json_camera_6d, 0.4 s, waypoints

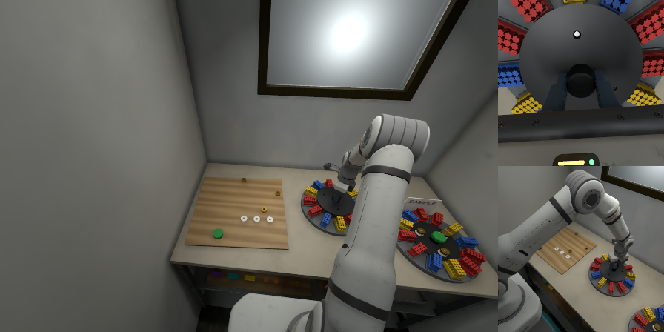R 411 146 910, 1 74 67, 58 -55 60, 35. Base. Camera 807, 0 -74 -67
{"arm": {"position": [0.411, 0.146, 0.910], "rotation": [-0.812, -0.387, 0.437, 0.584, -0.548, 0.599], "gripper": 0.035}, "base": [0.000, 0.000, 0.000]}

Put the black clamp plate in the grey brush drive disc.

{"arm": {"position": [0.411, 0.154, 0.916], "rotation": [-0.812, -0.387, 0.437, 0.584, -0.547, 0.600], "gripper": 0.028}, "base": [0.000, 0.000, 0.000]}
